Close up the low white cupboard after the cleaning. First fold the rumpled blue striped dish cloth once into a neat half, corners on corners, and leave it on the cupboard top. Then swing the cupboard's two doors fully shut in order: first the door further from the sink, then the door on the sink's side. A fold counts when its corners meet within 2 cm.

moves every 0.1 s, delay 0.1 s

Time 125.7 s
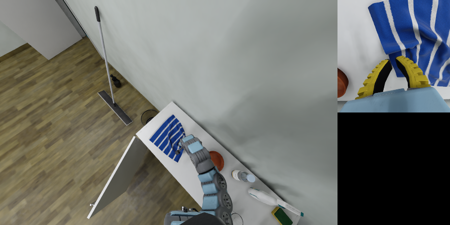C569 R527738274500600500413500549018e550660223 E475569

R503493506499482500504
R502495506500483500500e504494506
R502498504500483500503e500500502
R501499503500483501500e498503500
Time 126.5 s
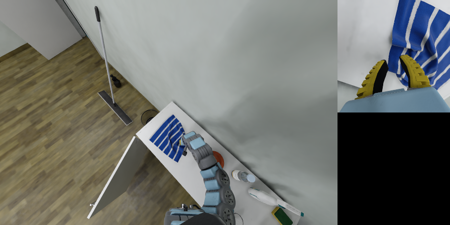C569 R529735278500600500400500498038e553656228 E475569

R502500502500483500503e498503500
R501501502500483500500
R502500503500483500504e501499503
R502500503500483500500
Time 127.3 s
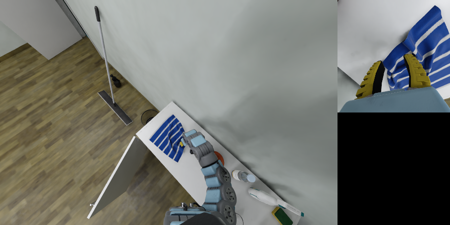C569 R531735281500600499415499447056e554655230 E475569

R501501502500483500500e497504498
R502501503500485500500
R501500503500488500500
R500499502501493500500
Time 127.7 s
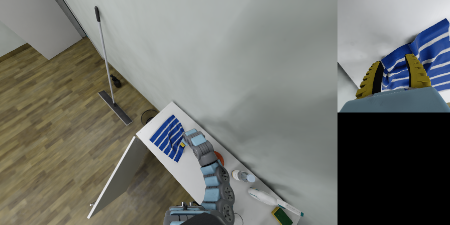C569 R531735282500600499430499428057e553657231 E475569

R500499500500497500503
hold
R500500501
hold
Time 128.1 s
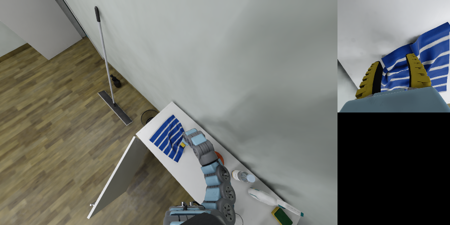C569 R531735282500600499434499425061e554656232 E475569

hold
R503505506499498501487
R505511513498496502477
R505513515498496502500
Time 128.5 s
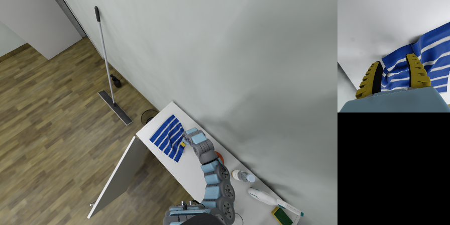C569 R532737284498600498435497424057e554656233 E475569

R504515512498496502500
R502517507
R501516502
R500509499
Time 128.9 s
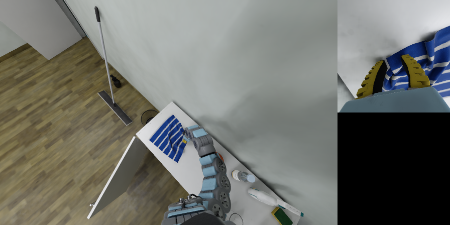C569 R533744288496600495439493421039e553660240 E475569

hold
hold
hold
R500502499
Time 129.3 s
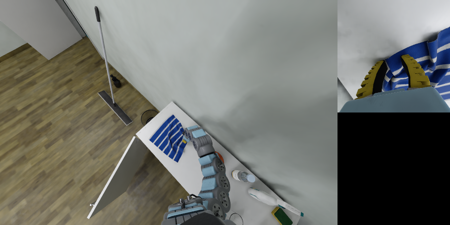C569 R534745288496600496439494421039e552661240 E475569

R500502499500500500490
hold
hold
hold
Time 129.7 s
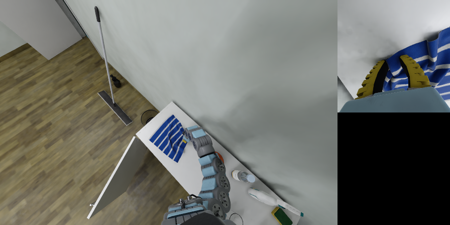C569 R534745289497600496439495421032e552661239 E475569

hold
hold
R499503498
hold
R499502497499500500490
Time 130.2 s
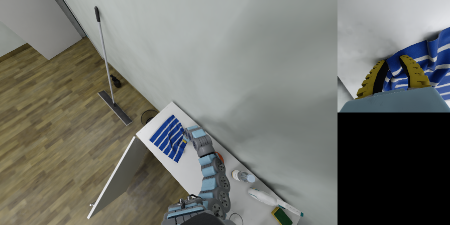C569 R534745289497600496439495421031e552661239 E475569

hold
hold
R499502498
hold
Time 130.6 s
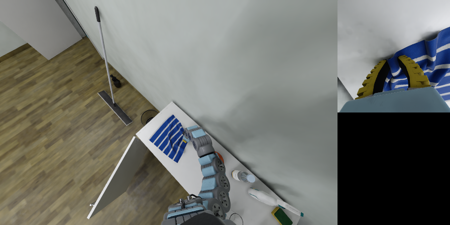C569 R534745288497600496439495421024e552661240 E475569

R499503498500500501497
R499503498500500501490
R499502498499500500490
hold
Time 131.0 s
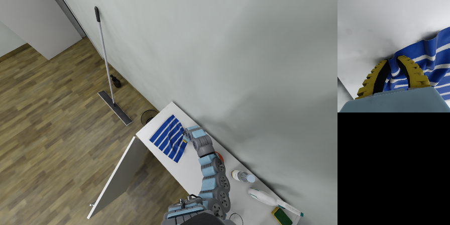C569 R534745288496600496439495421016e552661239 E475569

R500502499500500500497
hold
hold
hold
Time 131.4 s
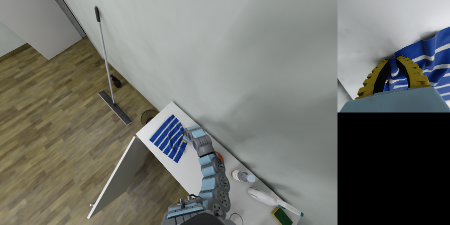C569 R534745288497600496439495421014e552661240 E475569

hold
R500498499
R500496499500500500493
R500498500500500500493
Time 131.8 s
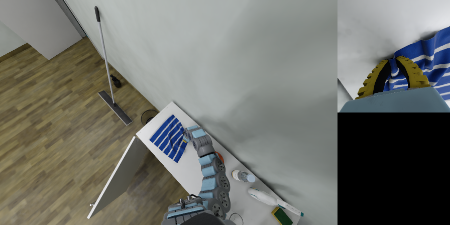C569 R534745288497600496439495421013e552661240 E475569

R500499500500500500495
hold
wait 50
R500499500
hold
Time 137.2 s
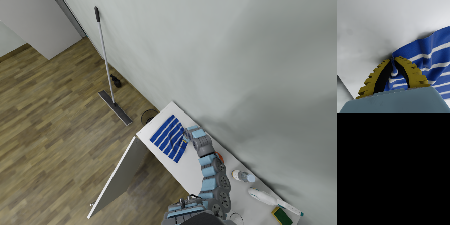C569 R534744288497600496439495421003e553661239 E475569

hold
hold
R505492501501502499500
R511483503503503498500
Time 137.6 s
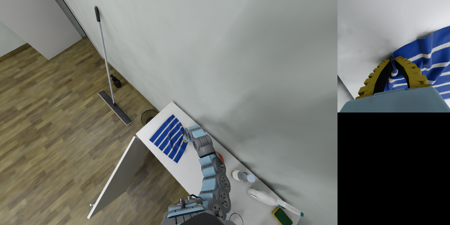C569 R534744288497600496439495421003e553661239 E475569

R516481505504503496500
R519483507506504495500e505492490
R524486508508504493500e503496485
R527490507509503492500e500501483
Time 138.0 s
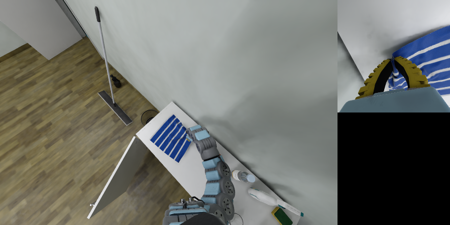C569 R540736290502600502435503424003e555656236 E475569

R524493507508502492500e498504485
R519495505506502494500e499502489
R510497503504502496500
hold
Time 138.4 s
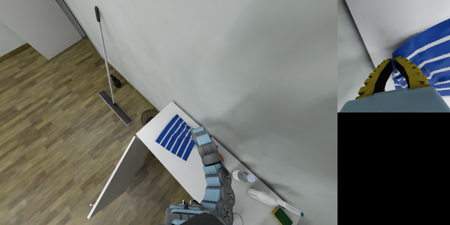C569 R551733293514598513433519428003e555657230 E475569

hold
hold
hold
R503503501503498497500
R507506501507497494500
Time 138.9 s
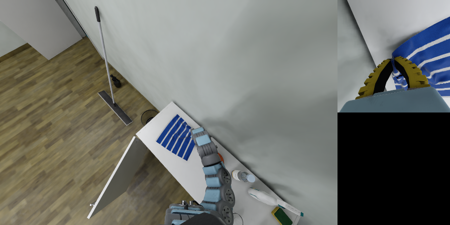C569 R551733293515598514433521429003e555657230 E475569

R509509500509496492500
R508511500511495491500
R505513497509495492500
R500514493507496493500
